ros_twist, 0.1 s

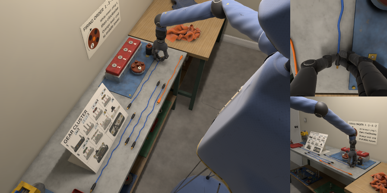R 910 -428 801, 0 0 -100, 95 33 0, 6, tips 0 -17 175, 15 10 177, -15 13 177. Base. Camera 2 592 2148, 43 -41 -80, -69 -72 -1

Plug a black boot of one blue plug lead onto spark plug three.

twist: {linear: {x: 0.002, y: -0.001, z: 0.037}, angular: {x: 0.00, y: 0.00, z: 0.00}}
gripper: {position: 0.000}
thumb: {thumb_x: 0.000, thumb_y: 0.000, thumb_z: 0.000}
index: {index_x: 0.000, index_y: 0.000, index_z: 0.000}
middle: {middle_x: 0.000, middle_y: 0.000, middle_z: 0.000}
cmd_vel: {linear: {x: 0.000, y: 0.000}, angular: {z: 0.00}}
